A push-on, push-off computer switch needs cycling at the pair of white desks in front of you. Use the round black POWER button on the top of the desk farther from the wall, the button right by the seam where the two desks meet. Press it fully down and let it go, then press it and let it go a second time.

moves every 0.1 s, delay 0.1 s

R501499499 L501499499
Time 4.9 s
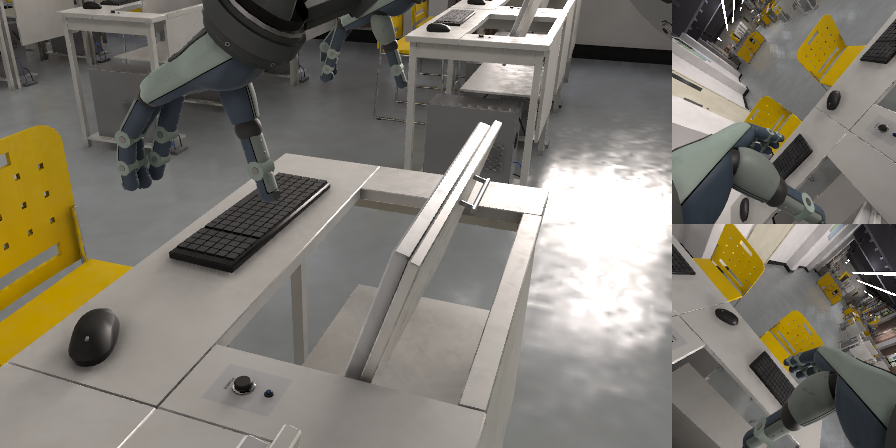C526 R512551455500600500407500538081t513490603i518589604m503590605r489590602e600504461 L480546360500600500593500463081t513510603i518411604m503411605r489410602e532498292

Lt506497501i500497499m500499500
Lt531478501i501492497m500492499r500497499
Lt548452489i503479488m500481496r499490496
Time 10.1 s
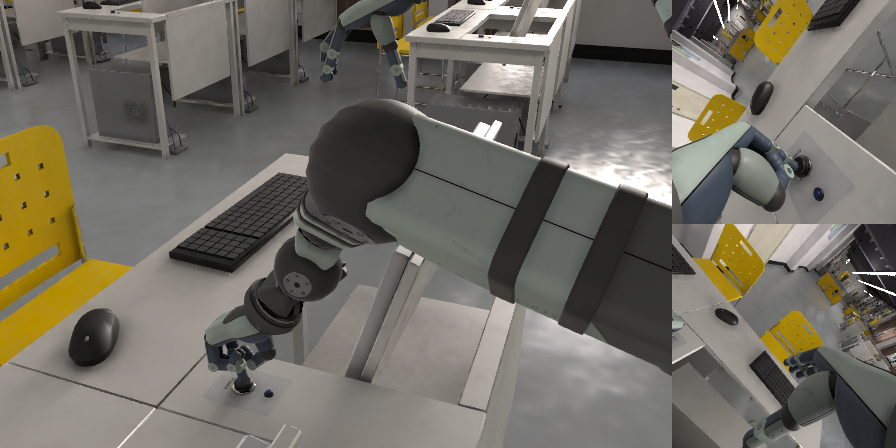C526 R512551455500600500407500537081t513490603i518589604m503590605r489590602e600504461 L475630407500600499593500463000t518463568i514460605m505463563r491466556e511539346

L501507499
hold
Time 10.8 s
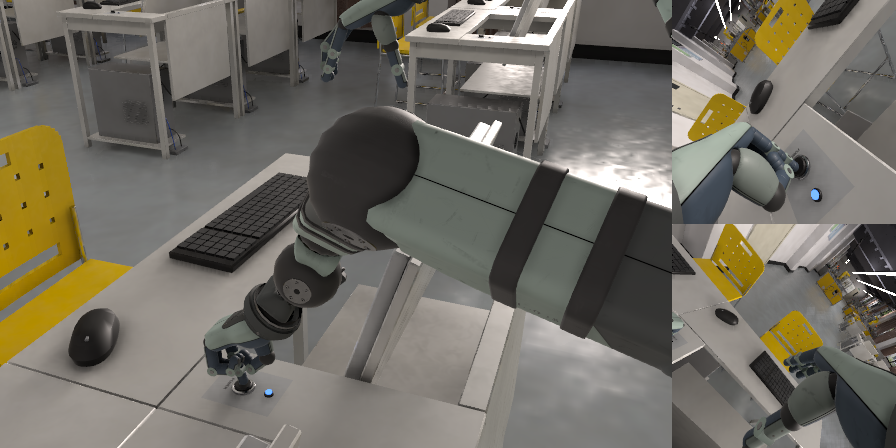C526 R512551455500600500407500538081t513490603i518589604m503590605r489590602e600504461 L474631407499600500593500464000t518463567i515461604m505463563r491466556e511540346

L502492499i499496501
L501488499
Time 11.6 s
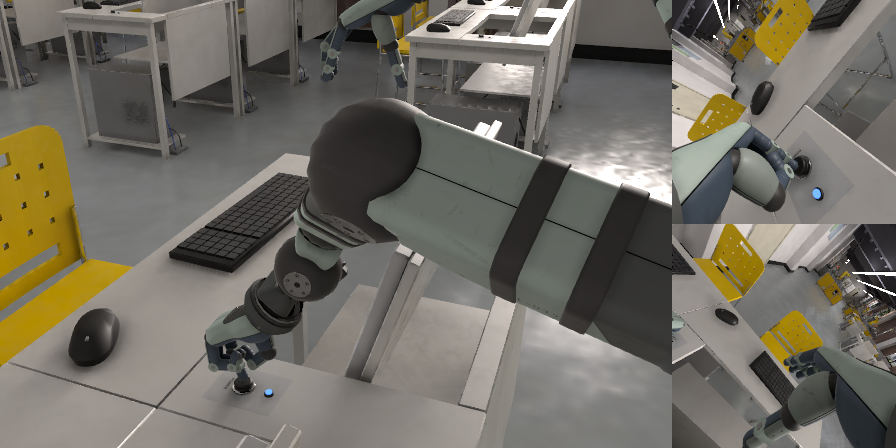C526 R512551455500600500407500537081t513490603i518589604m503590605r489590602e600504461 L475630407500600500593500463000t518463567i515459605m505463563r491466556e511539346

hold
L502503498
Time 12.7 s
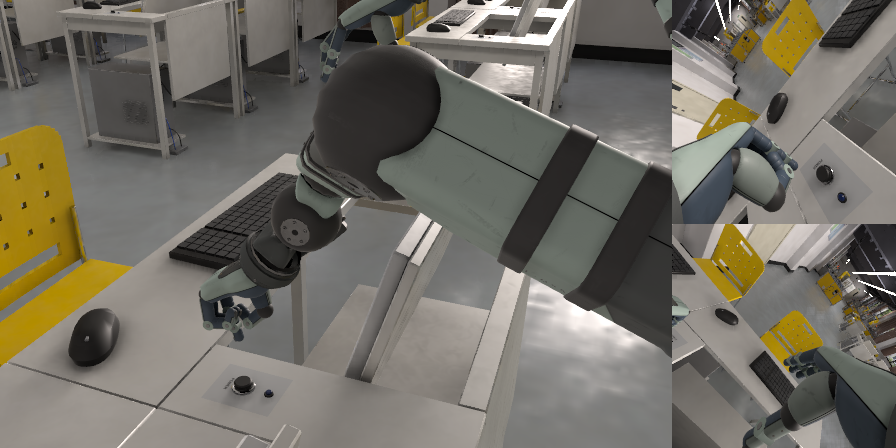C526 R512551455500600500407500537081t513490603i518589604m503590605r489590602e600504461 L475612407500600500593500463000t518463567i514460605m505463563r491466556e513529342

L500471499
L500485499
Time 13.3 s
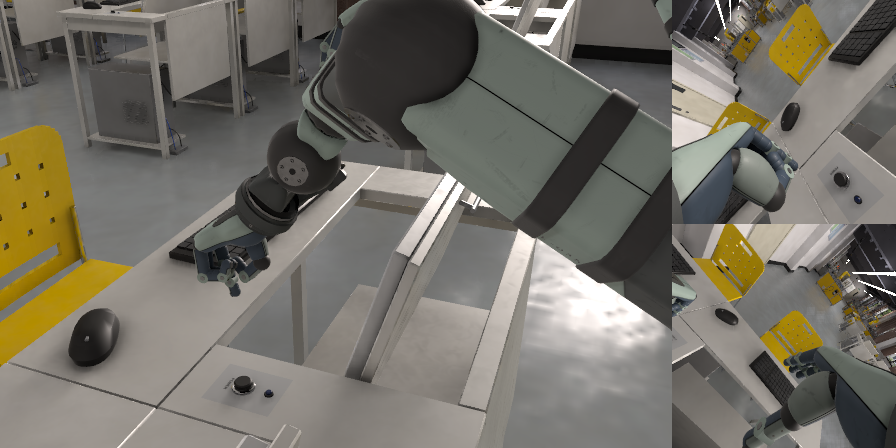C526 R512551455500600500407500537081t513490603i518589604m503590605r489590602e600504461 L475599407500600500593500464000t518463567i514460605m505463563r491466556e515521340

hold
hold
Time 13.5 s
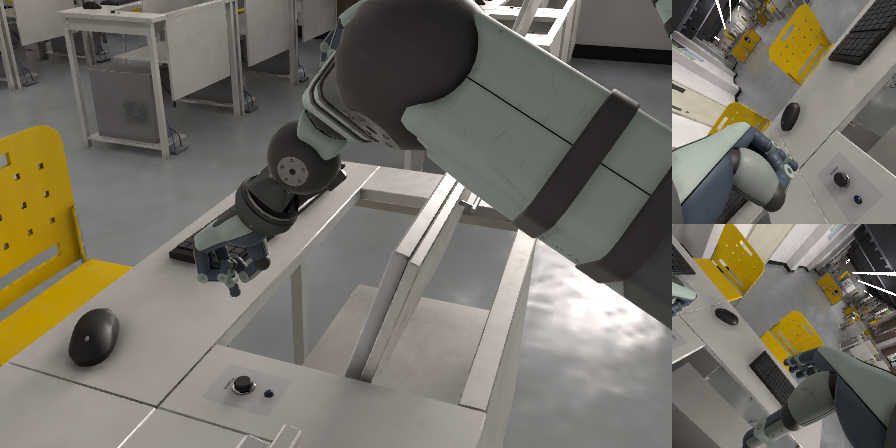C526 R512551455500600500407500537081t513490603i518589604m503590605r489590602e600504461 L475599407500600500593500464000t518463567i514460605m505463563r491466556e515521340

hold
hold
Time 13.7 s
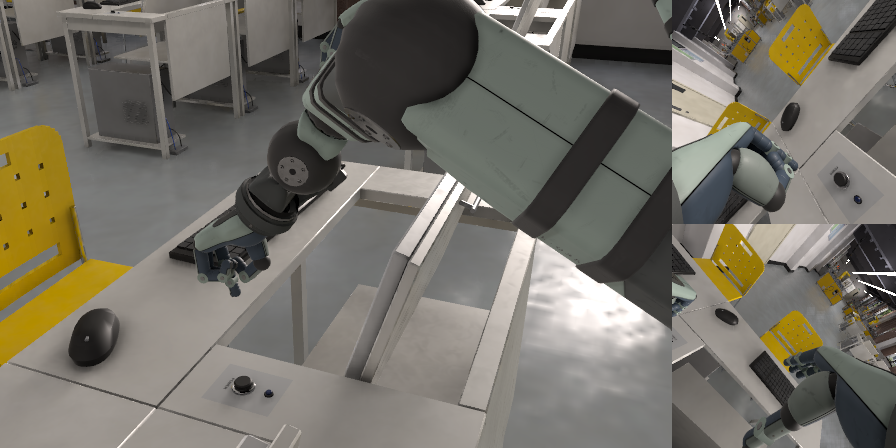C526 R512551455500600500407500537081t513490603i518589604m503590605r489590602e600504461 L475599407500600500593500464000t518463567i514460605m505463563r491466556e515521340

hold
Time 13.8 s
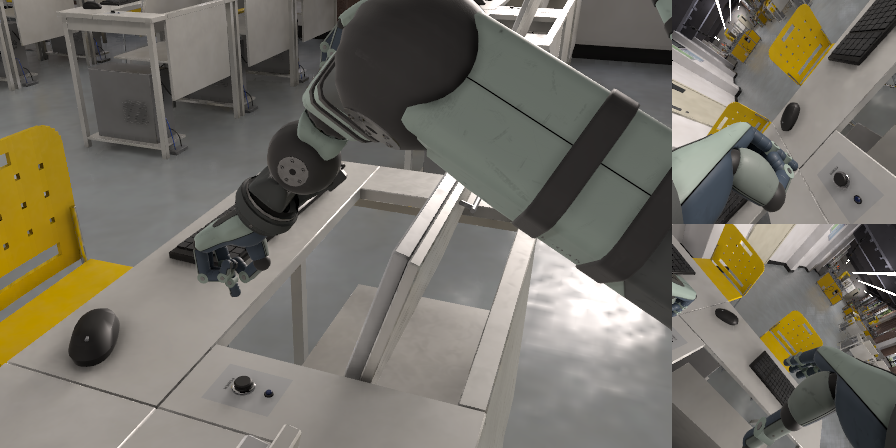C526 R512551455500600500407500537081t513490603i518589604m503590605r489590602e600504461 L475599407500600500593500464000t518463567i514460605m505463563r491466556e515521340

hold
hold
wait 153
done
